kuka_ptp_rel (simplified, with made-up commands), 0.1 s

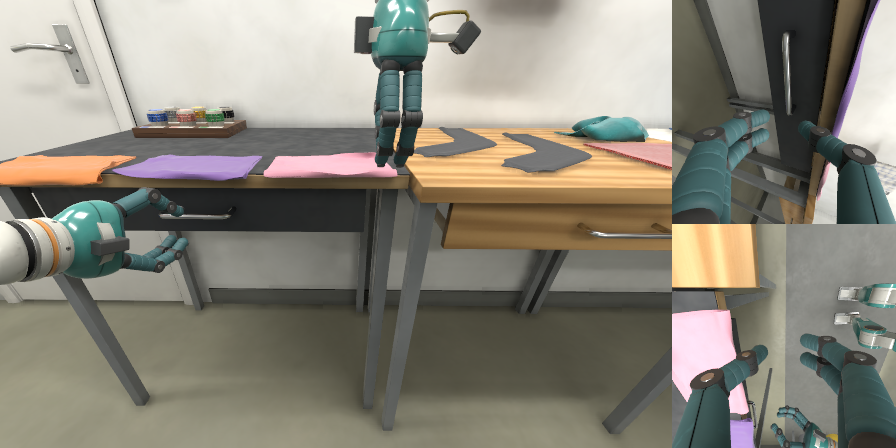R joints 105 45 -67 91 -93 94 66, 532 -65 866, 1 1 -100, -100 -4 -1, 35, tips 0 -27 146, 12 26 147, -12 26 147. L joints 17 35 -7 115 -163 30 15, 552 255 739, 90 -25 -35, 33 -12 94, 32, tips 0 25 146, 12 -24 147, -12 -24 146. Torso joints 392. Base. Head 0 29. Camera 187 0 944, 88 0 -48, 0 -100 0

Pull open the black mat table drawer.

R: GRIP(35.4)
L: PTP_REL {A1 -0.41, A2 -5.95, A3 2.67, A4 -1.57, A5 0.00, A6 -2.33, A7 -5.41}
L: GRIP(31.8)
